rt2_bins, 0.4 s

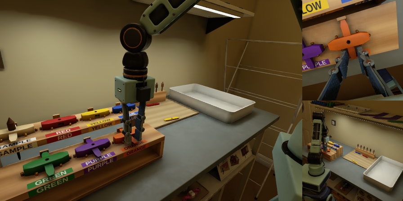R 482 142 123, -1 0 -100, -35 -94 0, 24. Base. Camera 224 499 409, 46 -81 -36, -85 -52 7

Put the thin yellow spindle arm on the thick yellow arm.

0 128 126 136 128 128 128 210 128 128 128
